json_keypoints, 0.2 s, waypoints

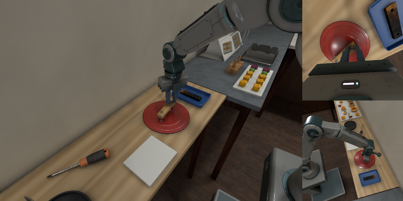R 577 -106 63, 0 0 -100, -60 -80 0, 21. Base. Camera 340 392 507, 44 -64 -63, -83 -55 -2
{"arm": {"points": [576.5, -105.5, 183.5, 588.7, -89.8, 63.4, 564.3, -122.2, 63.6]}, "base": [0.0, 0.0, 0.000]}

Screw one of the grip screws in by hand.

{"arm": {"points": [577.6, -104.8, 183.4, 587.8, -98.1, 63.3, 567.1, -112.4, 63.4]}, "base": [0.1, 0.0, 0.001]}
